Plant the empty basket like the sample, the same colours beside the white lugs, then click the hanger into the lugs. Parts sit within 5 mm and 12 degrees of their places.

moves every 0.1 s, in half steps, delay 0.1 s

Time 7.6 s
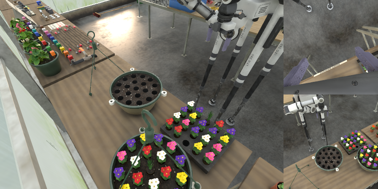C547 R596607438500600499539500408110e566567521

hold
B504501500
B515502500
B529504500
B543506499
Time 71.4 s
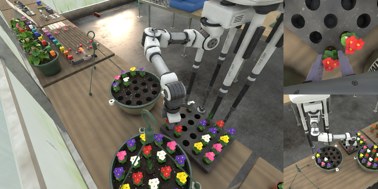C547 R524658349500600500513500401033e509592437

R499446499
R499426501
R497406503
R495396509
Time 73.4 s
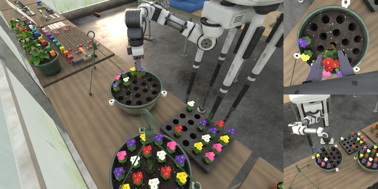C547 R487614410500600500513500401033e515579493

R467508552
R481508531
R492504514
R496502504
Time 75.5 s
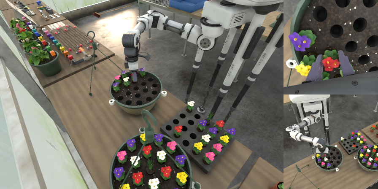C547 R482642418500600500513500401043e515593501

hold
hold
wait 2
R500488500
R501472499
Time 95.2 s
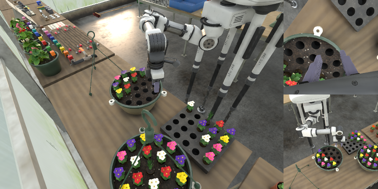C547 R515626378500600500513500401042e509579466

R608500457
R607500456
R608500454
R607504456e505512416
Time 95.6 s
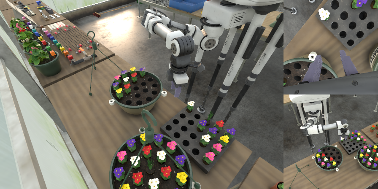C547 R537626369500600500513500401042e511576453

R608508457e508520411
R607516456
R605522457500500500500
R593536461
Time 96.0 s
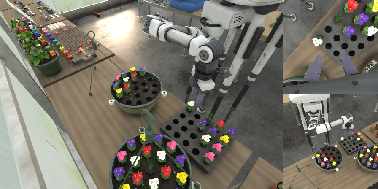C547 R559628359500600500513500401042e514577435

R576546470
R545546482
R521536493
R506520497
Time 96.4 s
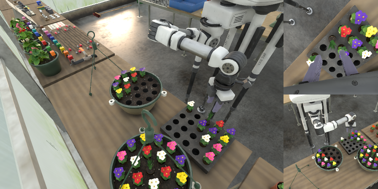C547 R572637354500600500513500401042e518579425

hold
hold
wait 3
R499500501
hold
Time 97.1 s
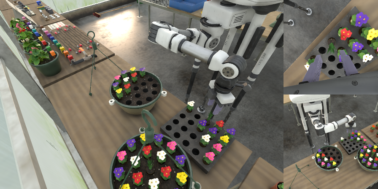C547 R573638354500600500513500401042e517580425

hold
hold
R503510497
R504526496
R504552496
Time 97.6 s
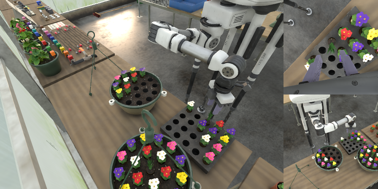C547 R573640354500600500513500401042e517581424

R503570497500500500497
R501574499
R500564500
R501548501500500500496
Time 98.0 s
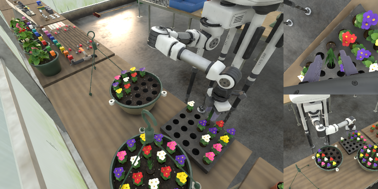C547 R573653353500600500513500401041e516587422

R501532501
R500516500500500500497
hold
R499500499499500499497
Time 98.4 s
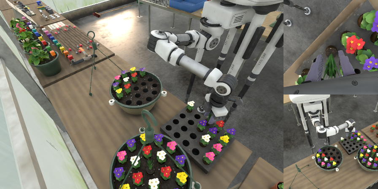C547 R573659353500600500513500401035e516589421

R500498500
R500498500500500500497
hold
R500500500500500500497
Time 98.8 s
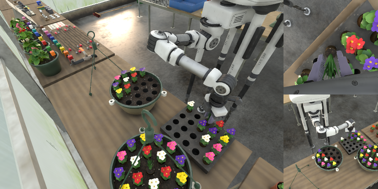C547 R573659353500600500513500401029e516589422

hold
hold
R500500500500500500496
R500500500500500500509
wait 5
R500488500
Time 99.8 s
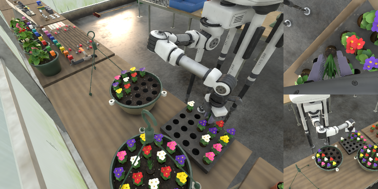C547 R573659353500600500513500401029e516589422

R500470500
R499440499
R497416500
R494396503
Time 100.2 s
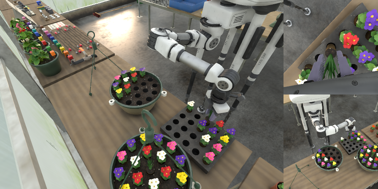C547 R573648353500600499513499401029e517584423

R487390507
R472390515
R455398523501500501500
R436414535
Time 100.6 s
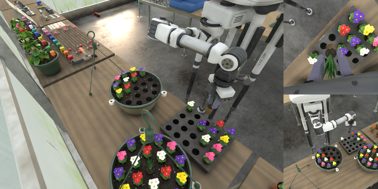C547 R568626356500600500513500401029e517575430

R422430544
R409450551
R403466554
R401482557
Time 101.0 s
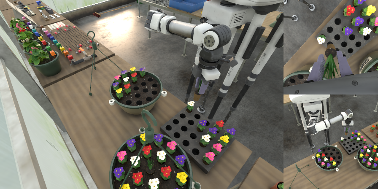C547 R550614366500600500513500401029e513574446

R399490556
R398496557500500500500
R398498557
R398500557
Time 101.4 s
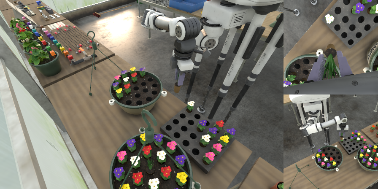C547 R530613378500600500513500401029e510579463

R398500557e500514569
R398502557e511490572
R398502557e514488566
R398500557e509502554
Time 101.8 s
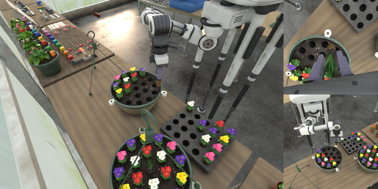C547 R509613390500600500513500401029e511579477

R399502556e504516542
R405506553e502516535
R416508547e508500530
R438508535e513482524
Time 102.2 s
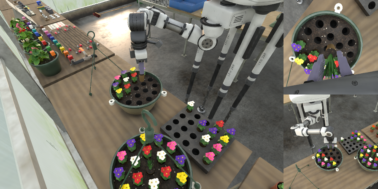C547 R489614402500600500513500401029e512582485

R462508522e510484515
R482504510e504492507
hold
hold
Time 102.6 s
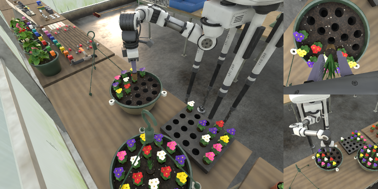C547 R484615405500600500513500401029e513579487

hold
hold
hold
R501500499
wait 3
R501512499
R501528499
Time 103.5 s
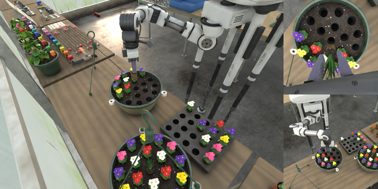C547 R484615404500600500513500401029e513580487

R501554499
R501572499499500499500
R500572500
R500558500
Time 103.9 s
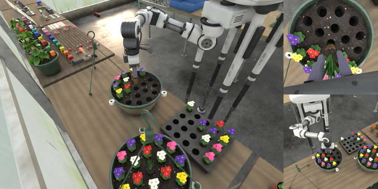C547 R485627404500600500513500401029e511586488

R501544501
R500538500
R500536500
R500534500
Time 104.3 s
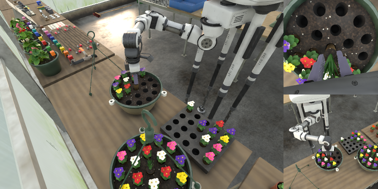C547 R484636404500600500513500401029e511590489

R500526500
R500518500500500500510
hold
hold
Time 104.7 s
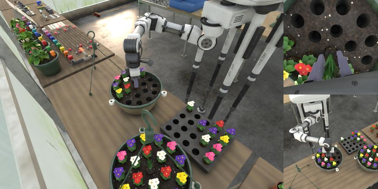C547 R484641404500600500513500401029e510592490

hold
hold
hold
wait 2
R500488500
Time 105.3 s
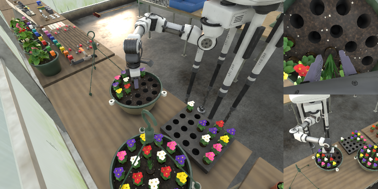C547 R485641404500600500513500401039e510592490

R500470500
R500440500
R501418499500500500503
R514410483
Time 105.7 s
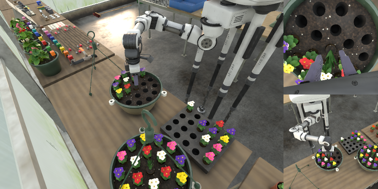C547 R485631404500600500513500401039e511587489

R529420461
R548444435
R562470418501500501500
R570488410
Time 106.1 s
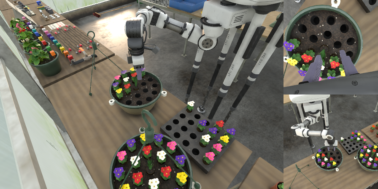C547 R494618392500600500513500401042e511580478

R572494408
R572496408
R573498407
R573500407
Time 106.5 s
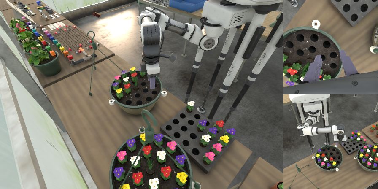C547 R508617373500600500513500401042e510577461

R572500408
R572500408
R570500407
R570502407
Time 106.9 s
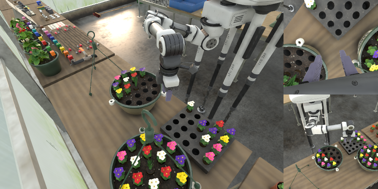C547 R523617354500600500513500401042e513575442

R572502408
R572502408500500500500
R573502407
R572510408
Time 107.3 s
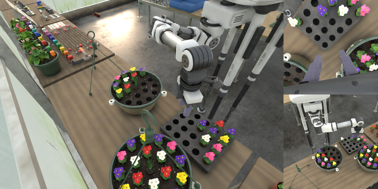C547 R537617335500600500513500401042e521575421

R572520408
R568534412
R565548415
R557566427
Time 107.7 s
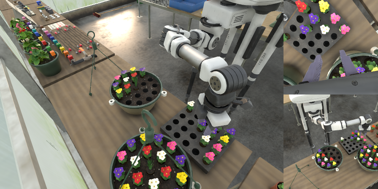C547 R551624317500600501513501401042e532580403

R548582438
R532592458
R519592474
R508570489
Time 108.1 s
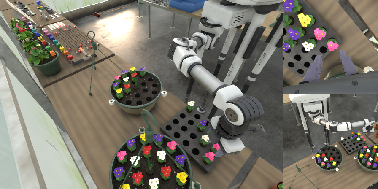C547 R559641307500600500513500401042e538589394

R503546497
R500520500
hold
hold
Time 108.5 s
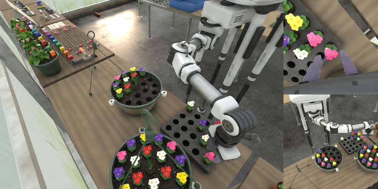C547 R559647307500600500513500401042e537592394

R499510501
R496524501500500500497
R496542501
R499550501
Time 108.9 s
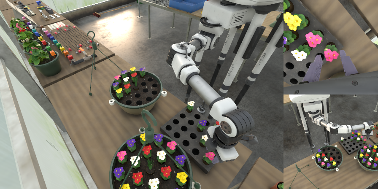C547 R558652307500600500513500401039e536594394

R501546501500500500497
R500532500
R500514500500500500497
hold
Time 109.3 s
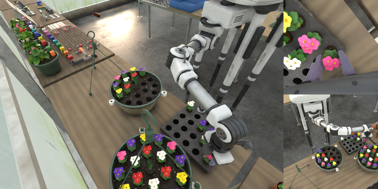C547 R558658307500600500513500401033e536597394

R500502500500500500497
hold
R500500500
R500490500500500500496
R500472500500500500509
R500440500
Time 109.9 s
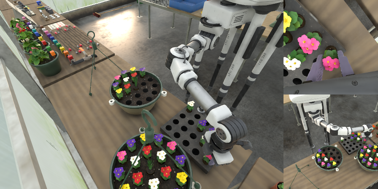C547 R558657307500600500513500401032e536596394

R500414500
R497394503
R493388510e512440511
R486390529
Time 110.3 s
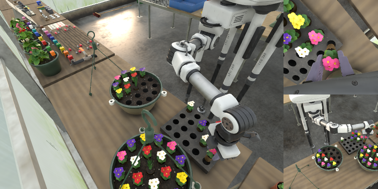C547 R558639307500600500513500401033e538586395

R477398547
R467414566
R461430581
R455450596
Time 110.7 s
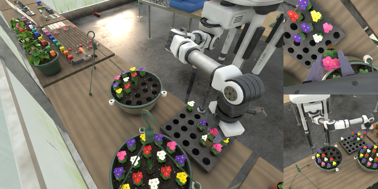C547 R553620318500600499513499401033e531576407

R452466601
R450480604
R450490607
R450496607
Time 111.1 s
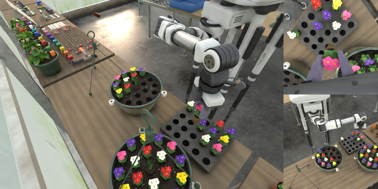C547 R544613338500600499513499401033e520572427

R450500607
R450500607
R448500608
R448500608e482504613
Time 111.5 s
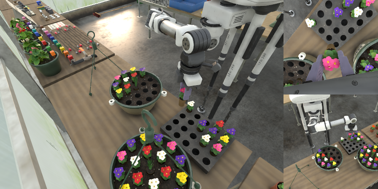C547 R534613360500600500513500401033e513572449

R450502607e489506615
R451502606
R450500607
R448500606500500500500
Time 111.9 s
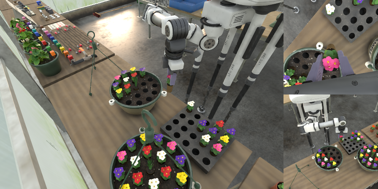C547 R524613382500600500513500401033e512574472

R448500606
R451502606
R452502604
R455504598e536508593
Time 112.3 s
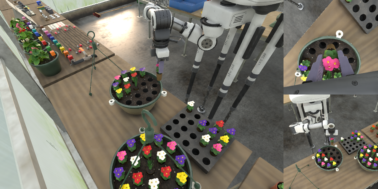C547 R514614404500600499513499401033e515580494

R458506587e545488583
R470508563e535490559
R482508539
R492506517
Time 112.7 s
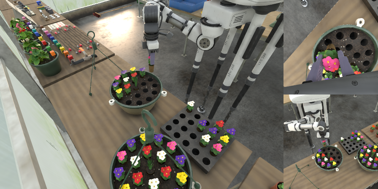C547 R507615420500600500513500401033e522580506

hold
hold
hold
R500512500
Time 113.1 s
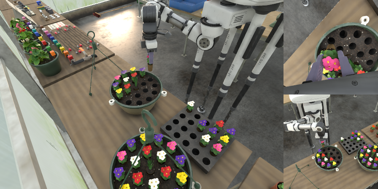C547 R506615422500600500513500401033e522580507

R500528500
R501554499
R501572499
R501570499
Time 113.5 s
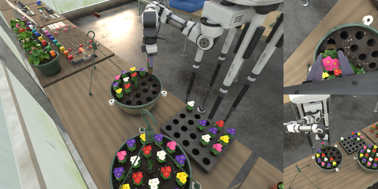C547 R506625421500600500513500401033e521585508

R501556499
R501542499
R500538500
R500536500
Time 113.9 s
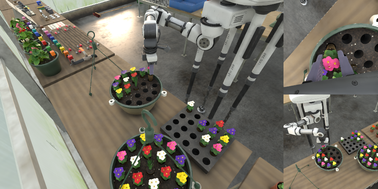C547 R506635421500600500513500401033e520590509

R500534500
R500526500
R500516500500500500510
R500508500500500500506
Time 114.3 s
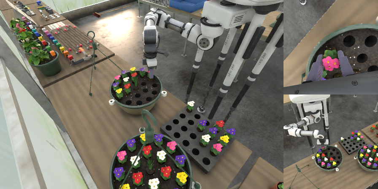C547 R506641421500600500513500401033e520593510

hold
R500500500
hold
hold
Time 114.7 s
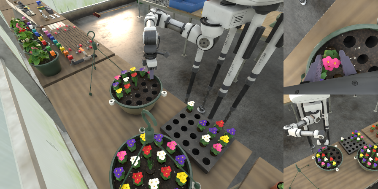C547 R506641421500600500513500401039e520593509

hold
hold
R500488500
R500474500
R504452496
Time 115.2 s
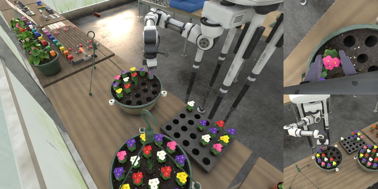C547 R506639421500600500513500401039e520592509

R513436490500500500503
R536442468
R560460444
R575480428e479460435
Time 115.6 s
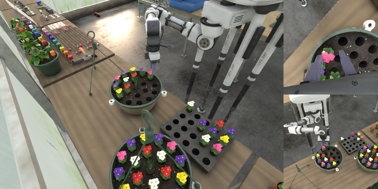C547 R513628415500600500513500401042e518585503

R579488426
R581494428
R579498426
R579504426
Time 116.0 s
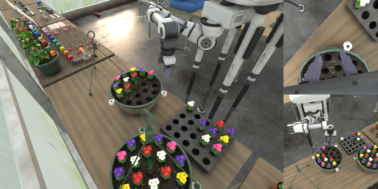C547 R529626400500600500513500401042e514577488

R579506426e474504403
R578514428e475514399
R575524428e484508398
R569542434
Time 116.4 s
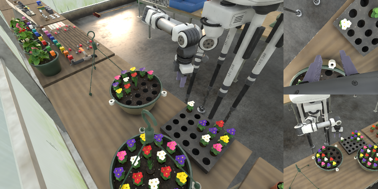C547 R545629384500600500513500401042e510577467

R564556442
R547570457
R531572471
R515558487
